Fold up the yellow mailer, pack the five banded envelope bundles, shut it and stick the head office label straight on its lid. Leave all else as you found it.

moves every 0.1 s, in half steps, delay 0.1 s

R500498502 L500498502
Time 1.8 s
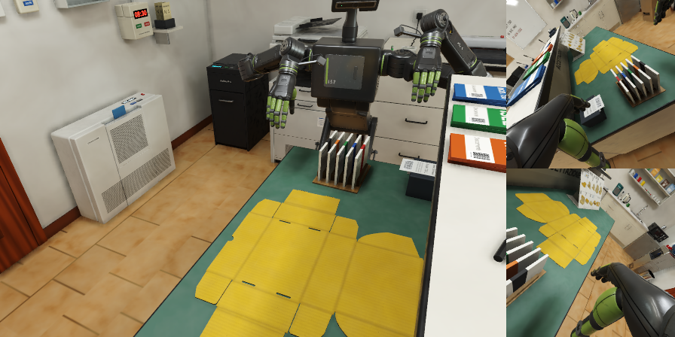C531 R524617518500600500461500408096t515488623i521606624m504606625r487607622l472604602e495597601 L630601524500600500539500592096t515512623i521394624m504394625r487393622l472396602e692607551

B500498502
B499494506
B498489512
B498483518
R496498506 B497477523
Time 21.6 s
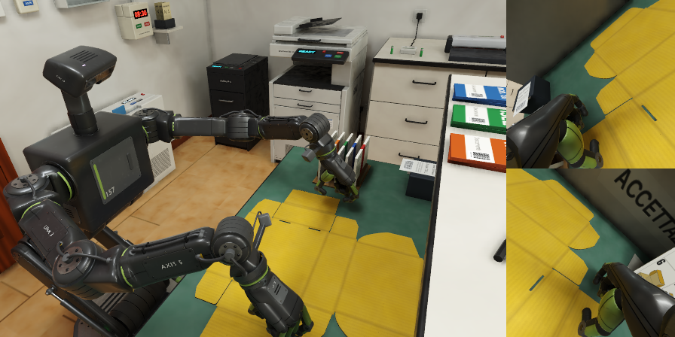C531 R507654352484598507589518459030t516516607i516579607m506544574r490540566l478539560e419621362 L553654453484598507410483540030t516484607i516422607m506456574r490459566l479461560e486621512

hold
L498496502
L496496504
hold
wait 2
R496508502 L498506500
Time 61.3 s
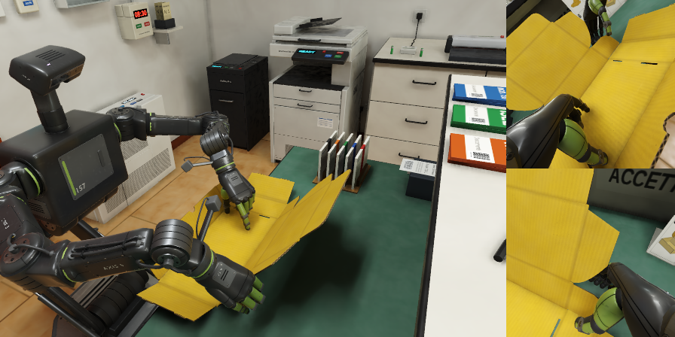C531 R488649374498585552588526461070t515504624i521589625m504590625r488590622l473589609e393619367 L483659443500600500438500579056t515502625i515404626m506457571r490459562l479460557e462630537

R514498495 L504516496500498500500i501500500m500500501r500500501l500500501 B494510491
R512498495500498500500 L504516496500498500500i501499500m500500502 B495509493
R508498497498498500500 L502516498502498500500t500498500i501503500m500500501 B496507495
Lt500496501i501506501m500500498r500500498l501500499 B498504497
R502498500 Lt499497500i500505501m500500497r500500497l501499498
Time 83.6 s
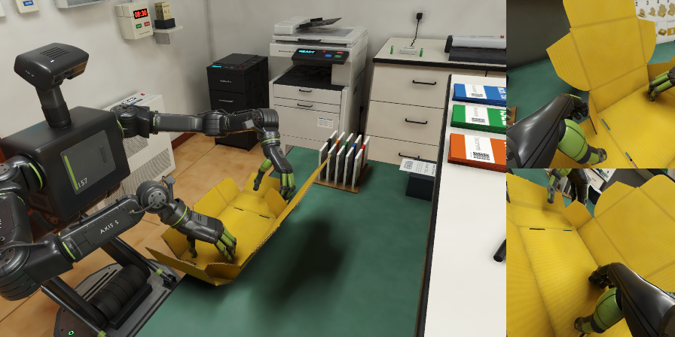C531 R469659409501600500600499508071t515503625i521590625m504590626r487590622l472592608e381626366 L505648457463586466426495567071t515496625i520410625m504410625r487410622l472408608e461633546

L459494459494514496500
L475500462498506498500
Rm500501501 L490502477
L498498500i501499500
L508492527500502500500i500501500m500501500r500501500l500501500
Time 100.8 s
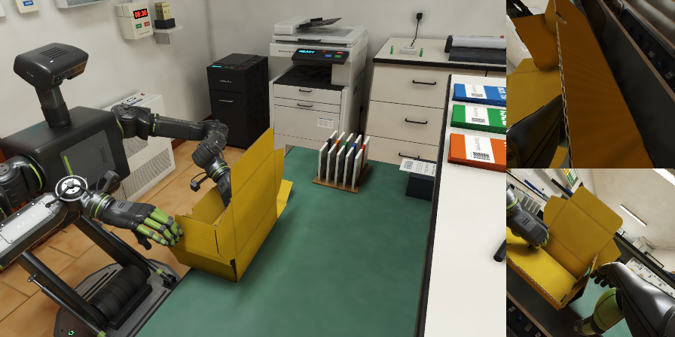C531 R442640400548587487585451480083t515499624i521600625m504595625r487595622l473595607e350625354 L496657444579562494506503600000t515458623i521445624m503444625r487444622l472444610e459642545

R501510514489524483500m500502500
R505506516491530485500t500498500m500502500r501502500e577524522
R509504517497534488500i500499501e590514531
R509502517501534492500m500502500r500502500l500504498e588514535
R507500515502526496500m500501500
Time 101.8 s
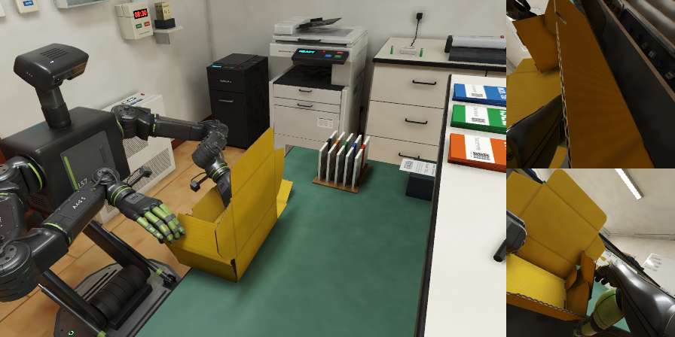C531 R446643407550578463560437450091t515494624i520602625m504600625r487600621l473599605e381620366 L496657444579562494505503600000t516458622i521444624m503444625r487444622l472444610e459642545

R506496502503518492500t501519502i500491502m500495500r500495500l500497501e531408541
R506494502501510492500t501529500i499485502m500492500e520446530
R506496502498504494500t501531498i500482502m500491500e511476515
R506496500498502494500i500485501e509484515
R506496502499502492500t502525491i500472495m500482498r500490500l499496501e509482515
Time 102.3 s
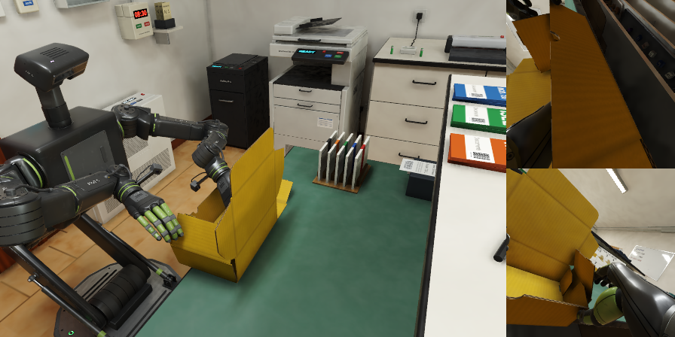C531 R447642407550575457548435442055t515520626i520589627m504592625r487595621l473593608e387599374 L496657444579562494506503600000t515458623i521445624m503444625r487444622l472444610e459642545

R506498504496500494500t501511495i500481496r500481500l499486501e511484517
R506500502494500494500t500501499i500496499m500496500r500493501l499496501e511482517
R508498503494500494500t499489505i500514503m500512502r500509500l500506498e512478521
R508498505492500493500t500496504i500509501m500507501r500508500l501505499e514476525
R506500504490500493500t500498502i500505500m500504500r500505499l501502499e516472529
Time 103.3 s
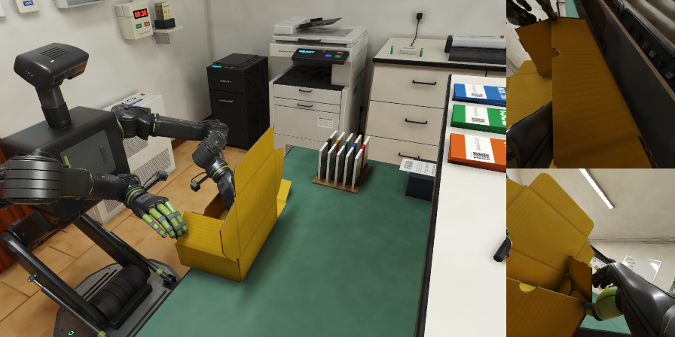C531 R451641408559562449539422451037t514531625i520582627m504584625r487590621l473588609e394586388 L496657445579562494505503600000t516458622i521444624m503444625r487444622l472444610e459642545

Rt502498500m500495500r500492500e505492512 Lm501504498r500502499
Rr500492500l500498500
Rt502500500
Rt502500500
R500500500502496500500i500499500
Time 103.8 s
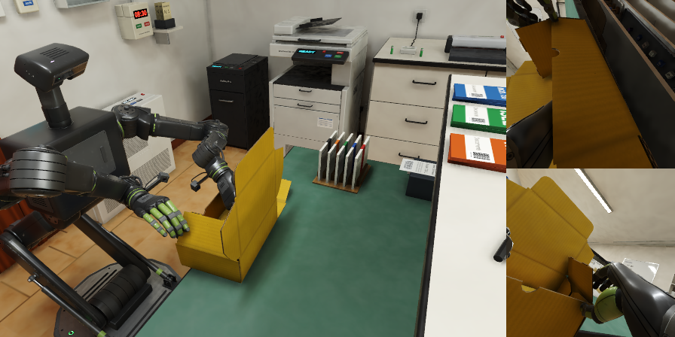C531 R452641408560560447538421453039t515528625i521585628m504579625r487581621l473584609e395585390 L496657445579562494505503600000t516458622i521444624m504444625r487444622l472444610e459642545

R502500500502488502500t502501500
R504500496502478502500t502502500i500498499m500499500l500499500
R506500494504470502500i500497499
R508502495504466504500t501503500i500497499m500499500r500499500e448500446
R508502497504462504500e437520429
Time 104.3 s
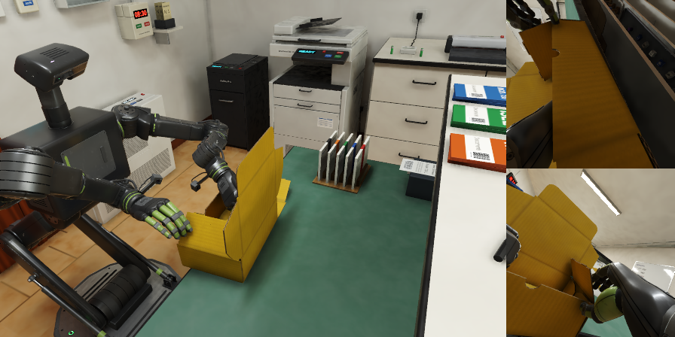C531 R453641408566562458546422458038t516528625i520584627m504579625r487580621l473583609e389583385 L496657445579562494505503600000t516458622i521444624m504444625r487444622l472445610e459642545

R506502498506462506500t501504500i501496500m500498500r500498500l500498500e427530426 Lr500501500
R506502500507464511500t501504500e421534430
R506502502507466513500t501506499i501494499m500497500r500497500l500497500e421538438
R506502502507466515500i501495499e424536450
R506504502508468521500t502507499i501494499m500497500r500497500l500497501e431532461
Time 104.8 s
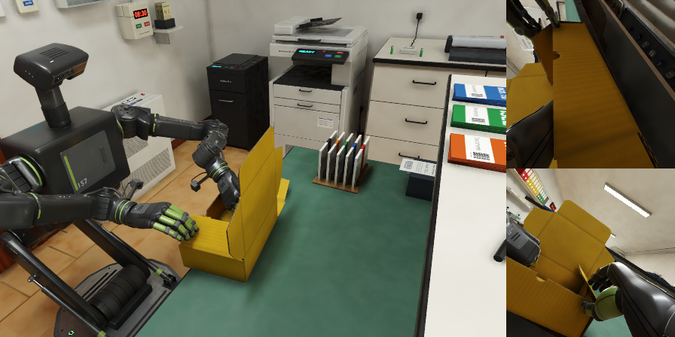C531 R455642408570569484564428472032t515532625i520581627m504576625r487578621l473581609e370590366 L496657445579561494505503600000t516458622i521444625m504445624r487445622l472445610e459642545

R506506502508470523500m500498500e444520474
R508506503506474525500t502507499i501494499m500497500r500498500l500498500
R510506501506478531500t502506499m500496500e480484500
R510508503508482533500i500501500e492482505
R510512503507486535500i499502501m501496500e505474512
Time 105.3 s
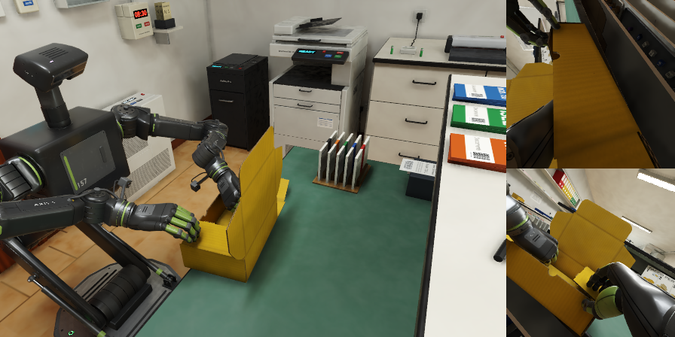C531 R456643409555584504583446489024t515535625i521573625m504575625r487575621l473577609e356592360 L496657445579561494505503600000t516458622i521444625m504445624r487445622l473445609e459642545

R508514505506488533500t502503499i499504501m501498500r500502500l500502500e515472515
R504516504504492528500i500499500e515478513
R500518502502494522500t502500500i500501501m500501501r500504501l500505500e513490509
R496518500501496514500t501498500i500498500m500503501r500503501e508500503
R494518500501492510500m500502501r500502502e502506498
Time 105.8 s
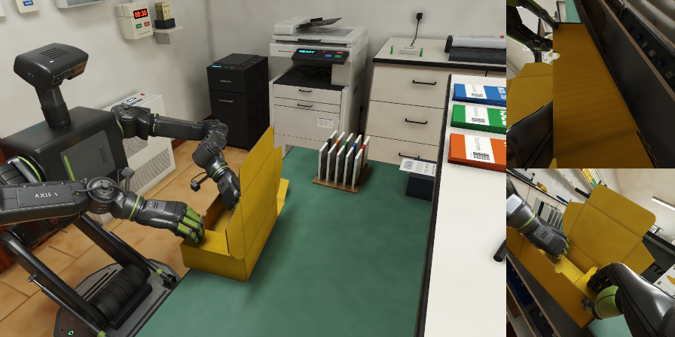C531 R457643409533594511594467497024t517536625i521576626m505574625r487577620l473580609e357586363 L496657445579561494505503600000t516458622i521444625m504445624r487445622l473445609e459642545

R492518495501486510500t499493500m500505500r500505502l501504500e498510496
R493518491501480510500t498497500i500496499m500499500r500499502l500499500e494512494
R495518490499472510500t499491500i500502500m500506500r499505501l501503500e495514492
R497518488499468508500t499498500i500498499m500501500r499498501l500499500e497522490
R497516486499468508500t500491500i500505501m500509500r498506501l501506500e499540484
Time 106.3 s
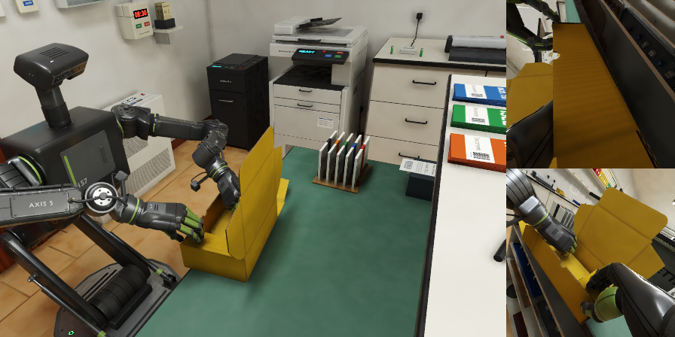C531 R455644408528595514595471514030t516530625i520573626m504578626r488582622l473583609e355588361 L496657445579561494505503600000t516458622i521444625m504445624r487445622l473445609e459642545

R495512486498468506500t500499500i500498500m500501500r498497501l500501500
R495514488498468502500t500484500i500510501m500508500r498506501l500507498
R497512490498468500500t500493500i500502500m500500499r499496500l500499500
R501510490498466498500t500481500i500511500m500506500r499504500l499507498
R505508490500466494500t500491500i500503500m500500499r499496500l499502499 Lt504489496m500502499l500501500
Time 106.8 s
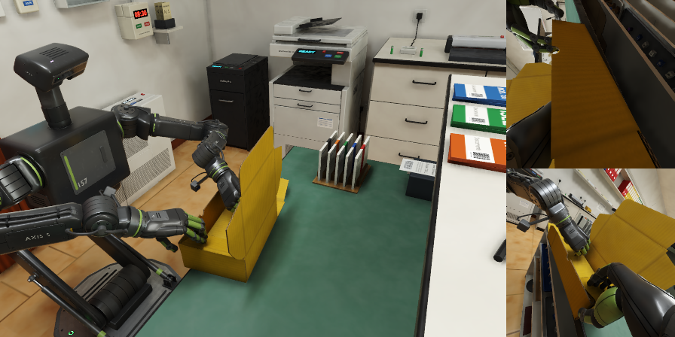C531 R455646405524595518585471543051t516516625i520580627m504586626r487589623l474587610e354600357 L496657445579562494505503600000t516458622i521444625m504445624r487445622l473445609e459642545

R507508492503466492500t500491499i500505499m500502500r499499500l499505499
R508506497505464490500t500500499i500499499m499497500r500495499l499499500
R510506499507464490500m499497500r500496499
R510506499509464491500t500501500i500501500m500499500r501500500l500493500 Lt503489496r501503499l499500500
R510506501513464491500t500507500i500498500m500499500r501499500l500494500
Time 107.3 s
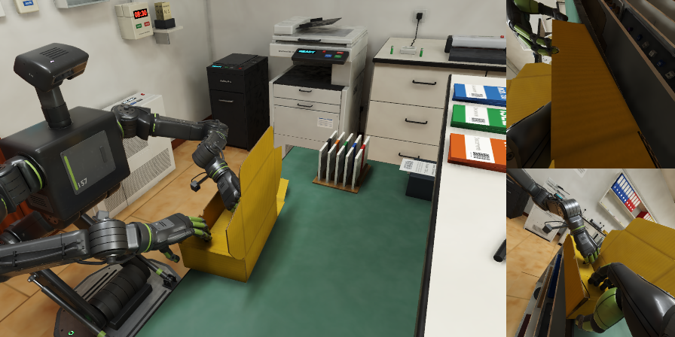C531 R457647402526593527564462567062t515508624i521583626m504587625r486585622l473589609e358614356 L496657445579562494505503600000t516458623i521444625m504444625r487445622l472445610e459642545

R510504505510466495500 Lr500501500
R512504507506470498500t500507500i500496500m500498500r500499500l500498500e549528518 Ll501501499
R512506507496474504500t500505500i500495500m500496500r500499500l500497500e552514522
R509510509481482511500t500505500i500495500m500495500l500496500e547488520 Lr500502499l500501500
R507506509471490516500t500504500i500495500m500496500l500496500e541466519 L498500500502500504500
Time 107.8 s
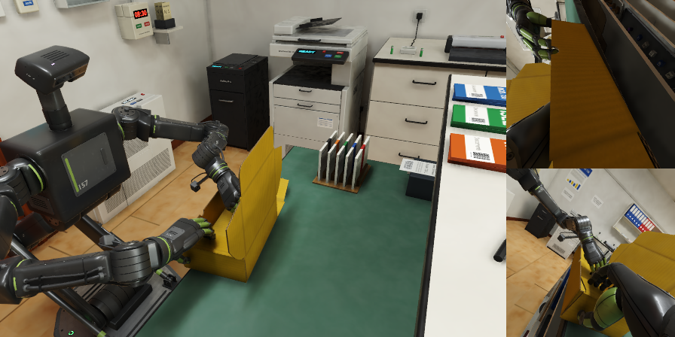C531 R460648402520590539541456580052t516515624i520581625m504584625r487584622l473582609e370622360 L496657445579562494505503600000t515458623i521444625m504444625r487445622l472446609e459643545

R504510506467496517500t500505500i500495500m500496500r500499500l500496500 L500496500503500508500
R504508504467500517500t500505499i500495500m500496500l500496500 L502492498505500512500
R504510502467502515500t500505499i500495500m500496500l500496500 L502490498505500512500r501501500l499499500
R504508500469500514500t500505499i500495499m500496500r500499500l500496500 L500490500503500510500
R502508498473500512500m500497500l500497500 L500494500l501500500
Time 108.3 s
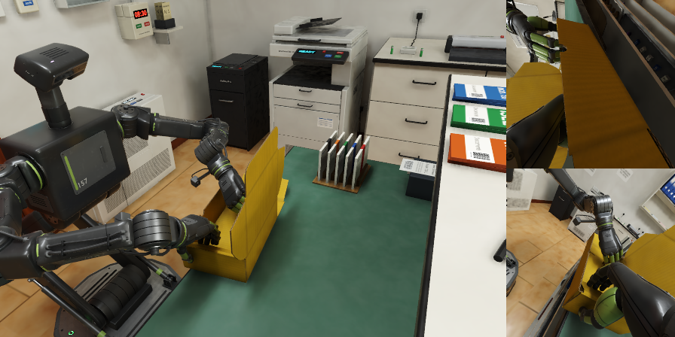C531 R461651402505599512542487590040t516521624i521575625m504578625r487583622l473575609e379613365 L496656444573568496505500600000t516457623i521444625m504444624r487446622l471446610e460639543

R502506496479502510500t499504500i500496500m500497500l500497500 L498498500
R500504498485502507500t499504500i500497500r500499500
R500504498490500503500i500497500m500498500l500498500
Rt500504500i500496500m500497500l500498500
Rt500504499r500499500l500498500
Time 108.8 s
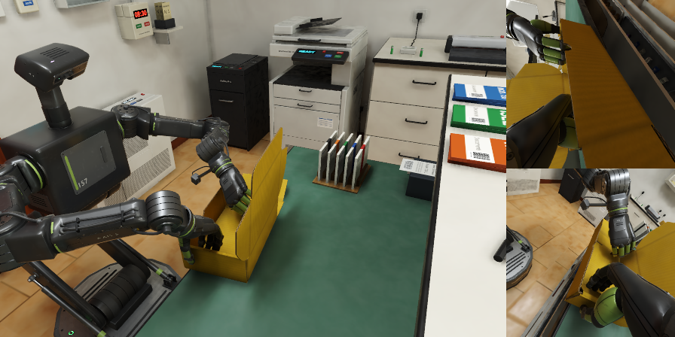C531 R462652401497600494543507590033t515524624i521571625m504574625r487582622l472571609e383608368 L496655444572569497505499600000t516457623i521444625m504444624r488446622l472446610e461638543

Rt500505499i500496500m500497500l500498500
Rt500507498i500495499m500497499r500499500l500497500
Rt500508498m500497499r500499500
Rt500509498i500495499m500497499r500498500
Rt501509498i499494499
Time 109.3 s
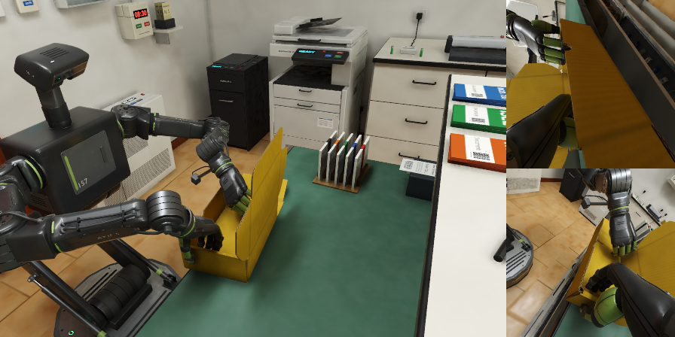C531 R462653401497600493543507590028t516527623i521568625m504571625r487581622l472567609e383608368 L496655444572569497505499600000t516457623i521444625m504444624r488446622l472446610e461638543

Rt501510498m500497500r500498500
Rt501511498i499493499r500498500
R500498502496502502500t501513497i500493498m500497499r500498500l500499500
R500500500494502504500t501514496i500492498m500496499r500498500l500498500
R500502500494500504500t501514496i500492498m500496499r500497499
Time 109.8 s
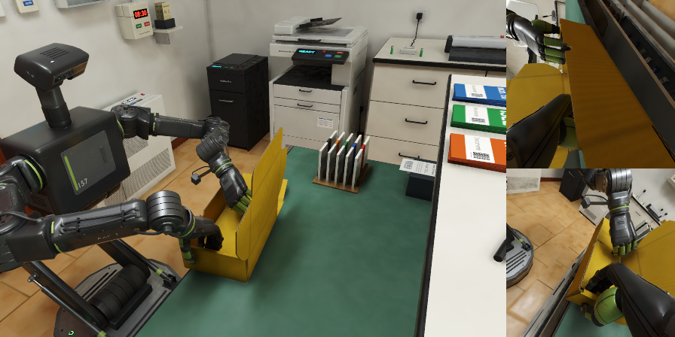C531 R462653400497600492543509590023t516529623i521565625m504568625r487578622l472567609e383607369 L496655444572569497505499600000t516457623i521443625m504444624r488446622l472446610e461638543

R498500498t501514496i500492498
R498500494504498498500t501515496i500491498m500496499r500497500l500499500e494502498 Li500507497r499500500
R497502492517496493500t501516495m500495499e487514489
R495502490525496488500t501516495i499489497m500494499r500498500l500499500
R495502490527494488500t501517494i499487496m500493498r500497500l500498500
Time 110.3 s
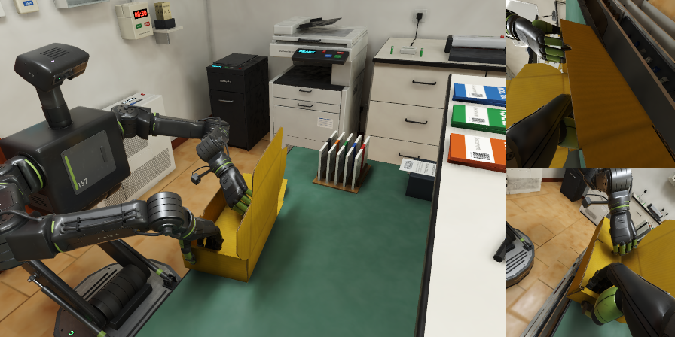C531 R462653400498600495542505591019t516532623i521565625m504567625r488574621l472565609e383608368 L496655444572569497505499600000t516457623i522443625m504444624r487446622l472446610e461638543

R497500492523494490500i499485496l501498500
R496500494517498493500t501517494i499485495m500492497r500497500
R498500496506500496500t500518494i499484495r500497500l501497499
R498500498502500498500t500519494i500483494m501491497r500497499
hold
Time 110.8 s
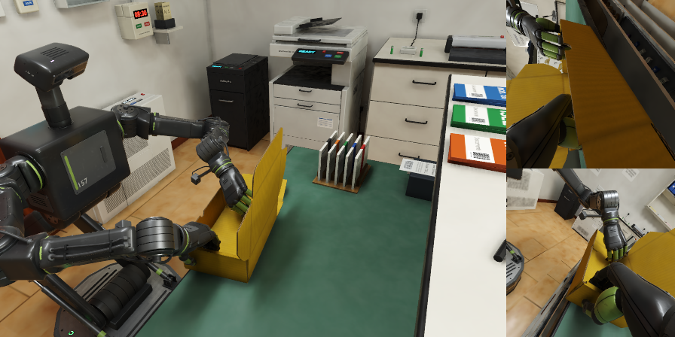C531 R462653398505599512538487592016t516534622i520565625m504566625r488570621l472565609e379614365 L496655444572569497505499600000t516457623i522443624m504444625r487445622l472446610e461638543

Rt501521493i500482494r500497500
Rt501521491i499482493r500498500 Lt501490495r501501500l499500500
R498500500502500498500t501522491i499481493m500491496r500498500
R498498498510500497500t501523490m500491496r500497500
R498496500512500495500 Lt502490496i499507498l501501499
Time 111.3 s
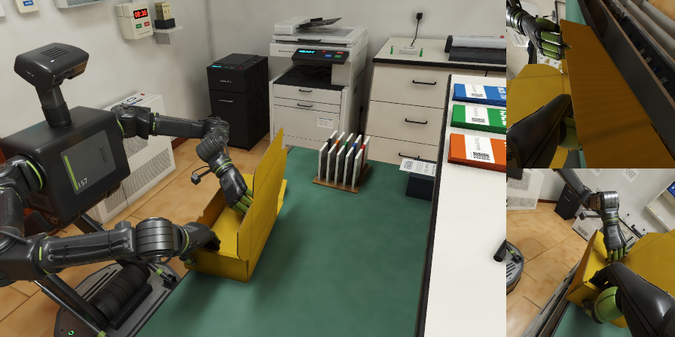C531 R462653398506599513538486592014t517535622i521563625m505565625r488567621l473565609e379614365 L496655444572569497505499600000t516457622i522443624m504444624r487445622l472446610e461638543

R498494502508502497500
Rt501522491i499483493m500493497r500497499l501497500 Ll500500499
R500496502
R500498502500500498500
Rt500520492i499485494m500494499l500496499 Lt501490497m500501500r500503498l501500500
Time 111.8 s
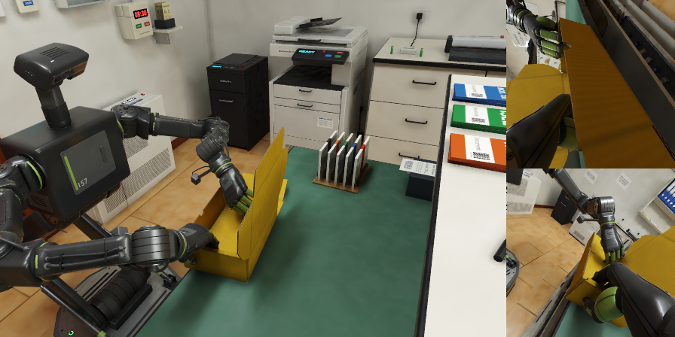C531 R461653398507598519538480590005t517539621i522558624m504561623r488563620l473564609e378616364 L496655444572569497505499600000t516458622i521444625m504445624r488446622l472446609e461638543

R500496502r500499500
Rl500496499 Lt502490496r500501500
Rt500521491i498485494m500494498
R500496502498500502500
R500498502492500503500
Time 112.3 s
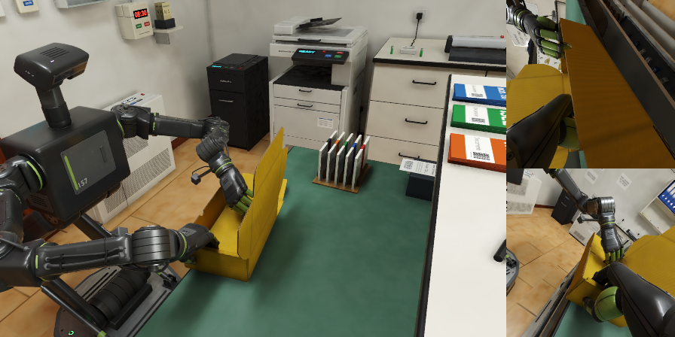C531 R461653398508598519537480591004t517539622i521557624m504559624r487562620l473563609e378616364 L496655444572569497505499600000t516457622i521444625m504444625r487446622l473446609e461638543

R500498504486502505500
R502500506479502508500t500518493i499487495m500496498r500499500
R502500506477500510500t500509497i500494498m500498499l501499500e519470515
R502502506477500510500t500501500i500501500m500501500l500501500
R500502504483500507500m500500501r500498500
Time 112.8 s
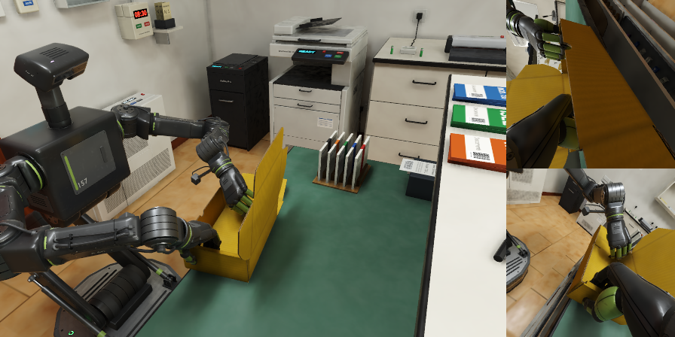C531 R462653398501600502538498592005t516537623i521557624m504559623r488561620l473562609e381611367 L496655444572569497505499600000t516458622i521444625m504444625r487446622l473446609e461638543

R498502502496500502500t499500500i500503501m500503502r500502501l499500501
R498500500510500495500t499506499i500498500m500501501r500495501l500495501 Li499508497m500502499l500499500
R496498498523500490500t501515495i500492498m500497499l500495500
R496498496525500490500t502526489i499486495m501494497
R496496496521500492500t503528487i499487494m501494497r501495498l501497499
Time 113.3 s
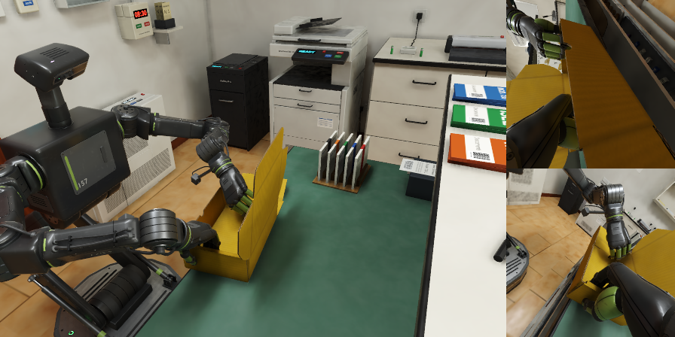C531 R462653398503600508538491592006t516537623i521557625m504559624r487559622l472560610e381612366 L496655444572569497505499600000t516458622i521444625m504445625r487446622l473445609e461638543

R498496498513502493500t502526488i499488495r501494498
Rt502524489
Rt502523490i500489496m500496499r500495498
Rt502522491
Rt503527487i499487494m500495498r501494497
Rt503528487i498486494
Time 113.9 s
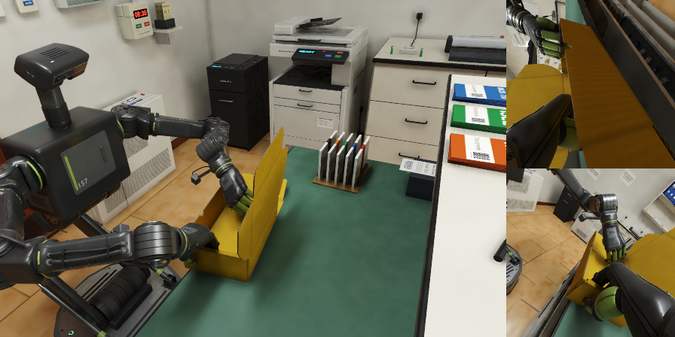C531 R461653398506599515537483591004t516538623i522557625m505558624r487559622l472561610e379615365 L496655444572569497505499600000t516458622i520444625m504445625r487446622l473445609e461638543

Rt503528486
hold
hold
R502500504488502505500l501495499
R501504508473502512500e521466516
R501508508467502513500
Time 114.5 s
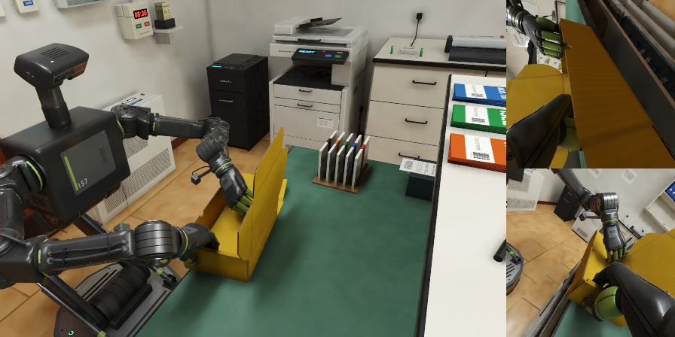C531 R461653398505599512537487592004t516538623i520557625m505558624r488559622l472561610e380614365 L496655444572569497505499600000t515458622i520444625m504445625r487446622l473445609e461638543

R501510508469502514500
R502512504479502508500
R500510502t504529486r500496499
hold
hold
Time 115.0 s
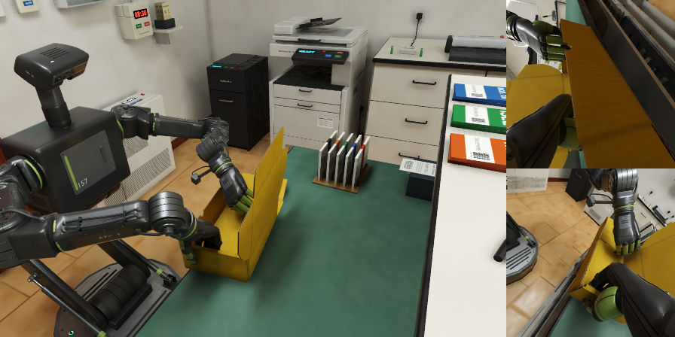C531 R462653399497599490538510592004t516537623i519556624m505557623r488558621l473558609e384607369 L496655444572569497505499600000t515458622i520444625m504445625r487446622l473445609e461639543

hold
L502496504502496502500
L503492508504492506500t501492498i500506498
L507490511504494506500t500497499i500502499m500501500r500501500
L507490513502498506500t500501500i500498500m500499500r500499500l500499500
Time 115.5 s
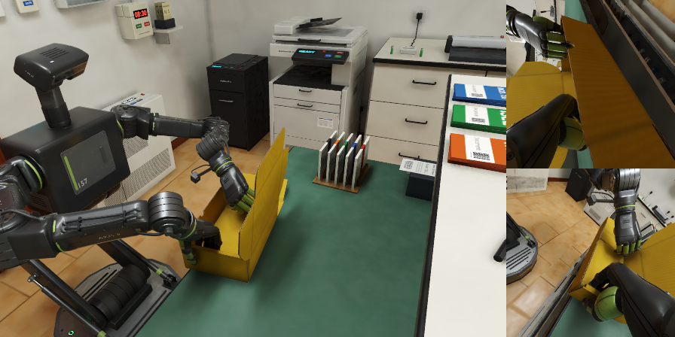C531 R462653399497600490538510592004t516537623i519556624m505557623r487558621l473558609e384607369 L497655445570572500502498600000t515459623i521444625m504444625r487445623l473445609e461638542

L505492512500504504500t500502499i500496500m500497500r500498499l500497500
L503494512498512500500t500498499i500499501m500500499r500501499l500499500
Rt504530485i501487495m500497499l499499500 L501496512498516500500t500500499i500498500m500498500r500500499l500498500
L499498510498516502500t500505500i500494500m500493500r500492500l500492500
L497496510498514502500t500510501i500493500m500491501r500488499l499490500
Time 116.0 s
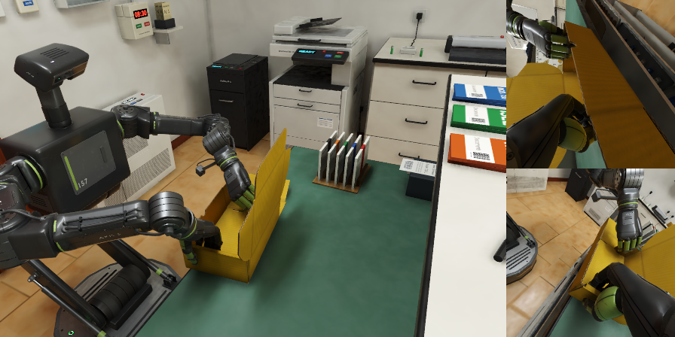C531 R462653399497599490538510592004t516537623i521556624m504557623r487558621l472557609e384607369 L498654448568573494511498599004t515462623i521442625m504442625r487443623l473442609e461637546

R496510500 L493490512500514500500t500510501r501490499
L481478513500512500500t500509501i500494500m500494500r500493499l500493500
L469464514498510500500t500507501i500494500m500495500r500496500l500494500
L465458515498508500500t500506500i500493500m500494500r500496500l500493500
L465458517500506502500t500506500i500494500m500495500r500496500l500494500
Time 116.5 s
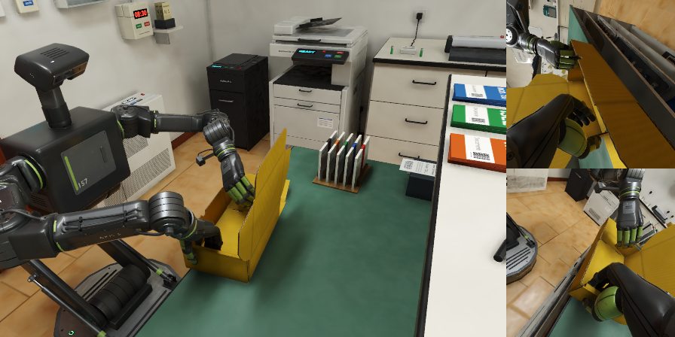C531 R462653399497599490538510592004t516537623i522556624m504558623r488558621l472557609e384607369 L493648451567573485522499597029t515475624i521431625m504431625r487430621l473429609e460635552

L469462516498502504500t500505500i500495500m500495500r500496500l500495500
L475466514496496506500t500506500i500495500m500495500r500495500l500495500
L483474513495486510500t500505500i500496500m500496500r500495500l500496500
L489482513493476515500t500506500i500495500m500495500r500494500l500496500
Ri498488495l501499500 L491486511491472517500l500496500
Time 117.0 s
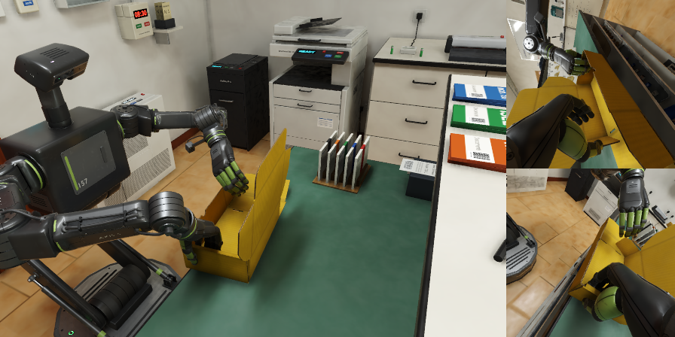C531 R462653399497599490538510592004t516537623i522556624m504558623r488558621l472557609e384607369 L486640455563576486517504598044t515483624i521423625m503423625r487423621l473421609e459631555

L495488512489470517500t500505500i500495500m501495500r500495500
L497490510489470517500l500497500
L499492510491470517500t500505500i500495500m500495500r500496500l500495500
L499492510491470517500
L499494510491470517500t500504500i500496500m500496500r500496500l500496500
